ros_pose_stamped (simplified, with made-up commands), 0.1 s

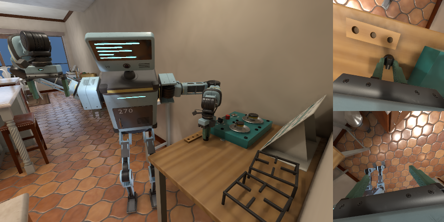R 374 -325 1196, 0 0 -100, 0 -100 0, 110. L 355 423 877, 0 0 -100, -47 88 0, 24. Base. Camera 1085 35 1343, -92 18 -35, 20 98 -2
right_pose: {position: {x: 0.3742, y: -0.3247, z: 1.1958}, orientation: {x: -1.000, y: 0.000, z: 0.000, w: 0.000}}
right_gripper: {position: 0.1100}
left_pose: {position: {x: 0.3554, y: 0.4231, z: 0.8770}, orientation: {x: -0.240, y: 0.971, z: 0.001, w: 0.001}}
left_gripper: {position: 0.0242}
base: {forward: 0.0000, left: 0.0000, turn_left: 0.000}

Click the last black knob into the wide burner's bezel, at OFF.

right_pose: {position: {x: 0.3744, y: -0.3245, z: 1.1958}, orientation: {x: -1.000, y: 0.000, z: 0.000, w: 0.000}}
left_pose: {position: {x: 0.3553, y: 0.4232, z: 0.8760}, orientation: {x: -0.239, y: 0.971, z: 0.001, w: 0.001}}
left_gripper: {position: 0.0000}
base: {forward: -0.0001, left: -0.0001, turn_left: 0.000}
